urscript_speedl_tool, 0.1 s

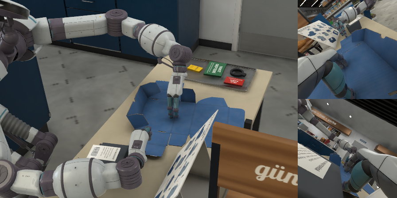R -66 1025 1164, 19 71 68, 18 -70 69, 41, tips 21 21 155, 30 83 155, 6 83 155. L 70 1062 1450, 0 100 -1, 15 1 99, 90, tips 21 -1 153, 30 -112 154, 5 -111 154. Base. Camera 1084, -3 57 82, 100 4 0

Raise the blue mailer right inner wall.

speedl(in_tool([0.008, 0.118, -0.014, 0.00, 0.00, 0.00]), a=5) # right
rq_move(199) # right
set_thumb([-0.002, 0.027, 0.001]) # right
set_index([0.000, 0.000, 0.000]) # right
set_middle([0.000, 0.000, 0.000]) # right
speedl(in_tool([0.000, 0.000, 0.000, 0.00, 0.00, 0.00]), a=5) # left
rq_move(65) # left
set_thumb([0.000, 0.000, 0.000]) # left
set_index([0.000, 0.000, 0.000]) # left
set_middle([0.000, 0.000, 0.000]) # left
set_base([0.000, 0.000, 0.00])
